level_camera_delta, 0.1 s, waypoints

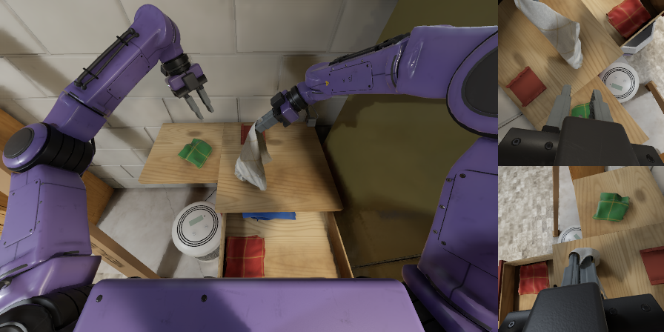R 37 364 420, -71 70 -1, 0 2 100, 6. L -141 326 446, 33 93 -14, -75 17 -64, 30. Base. Head 0 54. Camera 1530, 0 81 58, 100 0 0

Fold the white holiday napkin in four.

R508465509506501481498 L496514500490483493500 B500500500 E500499
